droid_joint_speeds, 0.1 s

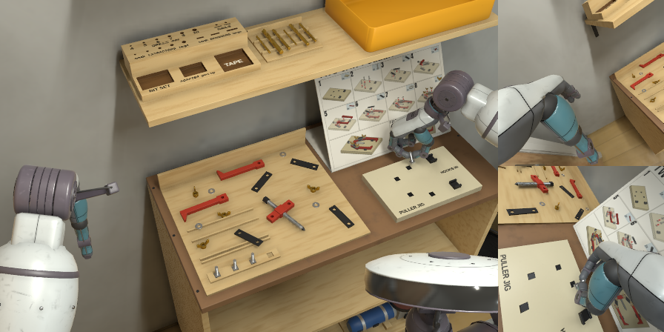R joints 124 70 -79 101 94 -76 -10, 722 -405 55, -17 -17 -97, 74 63 -25, 0, tips 24 44 133, 27 68 135, 8 55 81. L joints 143 80 -69 106 87 -92 26, 643 495 317, 0 0 -100, -100 0 0, 119, tips 22 14 152, 30 -130 154, 6 -130 154. Torso joints 285. Base. Camera -136 444 1195, 64 -26 -72, -40 -92 -2

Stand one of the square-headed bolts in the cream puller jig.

[-0.06, -0.02, -0.01, 0.00, -0.02, 0.02, -0.03, 1.00, 0.000, 0.000, 0.000, 0.000, 0.000, 0.000, 0.000, 0.000, 0.000, 0.00, 0.00, 0.00, 0.01, 0.00, -0.01, 0.01, 0.00, 0.000, 0.000, 0.000, 0.000, 0.000, 0.000, 0.000, 0.000, 0.000, 0.000, 0.000, 0.000, 0.00]
